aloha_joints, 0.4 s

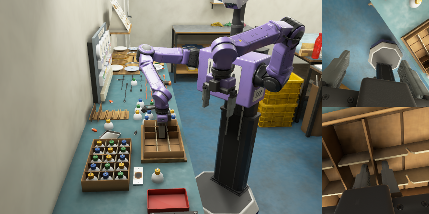R joints 102 35 63 106 -63 -81 -47, 463 -112 40, 0 0 -100, 66 75 0, 25. L joints 156 15 17 81 8 -96 43, 536 243 338, 0 0 -100, 0 -100 0, 94. Torso joints 737. Base. Camera 1312 730 778, -63 -64 -44, -71 70 1
[2.729, 0.263, 0.294, 1.419, 0.147, -1.669, 0.748, 1.00, 1.774, 0.608, 1.107, 1.851, -1.093, -1.415, -0.825, 0.26, 0.737, 0.000, 0.000, 0.000]

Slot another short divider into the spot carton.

[2.730, 0.263, 0.294, 1.420, 0.146, -1.668, 0.748, 1.00, 1.789, 0.612, 1.111, 1.858, -1.075, -1.427, -0.823, 0.30, 0.737, 0.000, 0.000, 0.000]
